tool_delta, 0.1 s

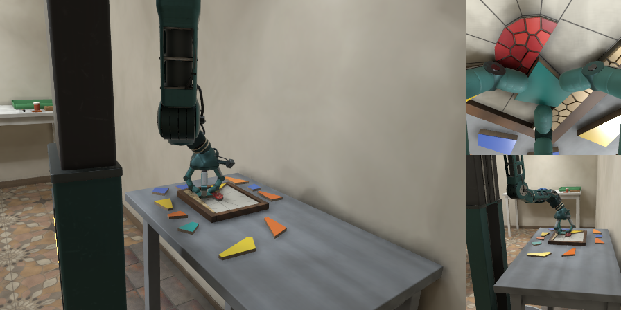R -77 406 1045, 0 100 0, -82 0 -57, 33, tips 0 -25 136, 22 13 137, -22 13 137. Base. Camera 1230, 1 25 97, 100 -4 0

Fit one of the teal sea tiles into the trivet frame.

R500500500500500500502t500499500i502501500m498501500
